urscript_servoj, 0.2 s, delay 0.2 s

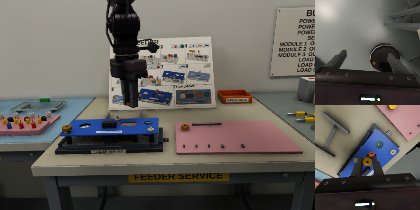R joints 84 30 -118 89 -59 -5 -113, 465 -149 111, -1 0 -100, -99 13 0, 25. L joints 74 58 -94 85 -72 -7 115, 486 355 158, 0 0 -100, 0 -100 0, 110. Torso joints 945. Base. Camera -14 278 307, 63 -71 -31, -76 -65 -4
servoj([1.4580, 0.5155, -2.0609, 1.5510, -1.0271, -0.0886, -1.9796]) # right
rq_move(198) # right
servoj([1.2840, 1.0207, -1.6324, 1.4768, -1.2484, -0.1196, 2.0123]) # left
rq_move(0) # left
set_torso([0.945])
set_base([0.000, 0.000, 0.0000])

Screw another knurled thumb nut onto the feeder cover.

servoj([1.5045, 0.3708, -2.1411, 1.3616, -0.9747, 0.0515, -2.4858]) # right
rq_move(254) # right
servoj([1.2839, 1.0227, -1.6321, 1.4814, -1.2487, -0.1208, 2.0145]) # left
set_base([0.000, 0.000, -0.0001])
